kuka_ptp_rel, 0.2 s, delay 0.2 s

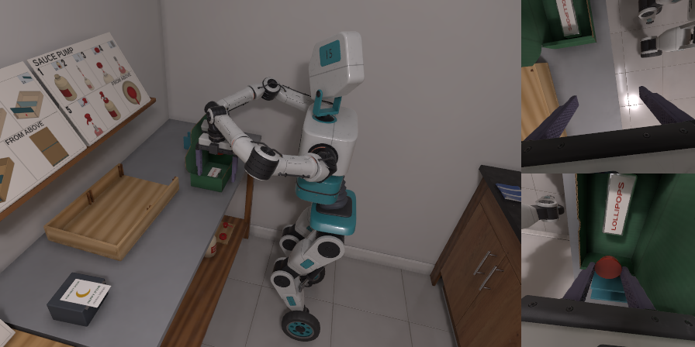R joints 110 -5 -118 56 -70 97 -36, 533 -64 123, 0 -38 -93, 100 0 0, 55. L joints 124 50 -109 102 -67 93 -41, 441 252 192, 0 0 -100, -100 0 0, 128. Torso joints 327. Base. Camera 86 1314 972, 14 -82 -56, -97 -22 8

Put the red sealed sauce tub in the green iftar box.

R: PTP_REL {A1 -1.18, A2 0.00, A3 -0.43, A4 0.39, A5 -0.62, A6 -1.12, A7 0.59}
R: GRIP(50.6)
